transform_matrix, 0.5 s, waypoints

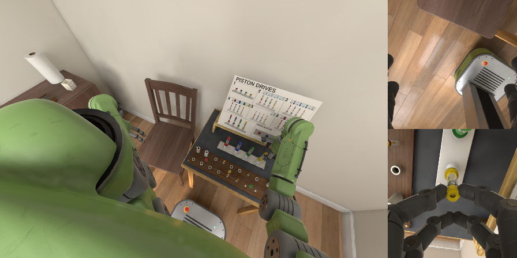R 552 -180 120, 0 1 -100, 98 21 0, 9, tips 18 -12 146, 18 13 146, -18 7 146, -18 -4 146. L 259 504 185, 0 0 -100, 51 -86 0, 126, tips 18 74 147, 18 -74 147, -18 -74 147, -18 74 147. Base. Camera 95 34 831, 49 26 -84, 47 -88 0
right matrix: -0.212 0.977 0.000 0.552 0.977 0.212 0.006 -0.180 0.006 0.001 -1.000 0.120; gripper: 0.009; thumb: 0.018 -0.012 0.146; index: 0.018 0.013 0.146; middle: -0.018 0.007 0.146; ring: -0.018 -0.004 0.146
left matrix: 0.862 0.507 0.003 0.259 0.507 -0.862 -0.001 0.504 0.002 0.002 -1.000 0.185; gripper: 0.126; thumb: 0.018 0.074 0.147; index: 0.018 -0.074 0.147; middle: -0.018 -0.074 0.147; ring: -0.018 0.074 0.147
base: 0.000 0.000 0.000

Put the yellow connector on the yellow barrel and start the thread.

right matrix: 0.633 0.774 0.004 0.538 0.774 -0.633 0.002 -0.177 0.004 0.002 -1.000 0.119; gripper: 0.000; thumb: 0.018 0.000 0.141; index: 0.018 -0.004 0.138; middle: -0.018 -0.010 0.137; ring: -0.018 0.012 0.137
left matrix: 0.867 0.499 0.000 0.259 0.499 -0.867 0.003 0.504 0.001 -0.003 -1.000 0.185
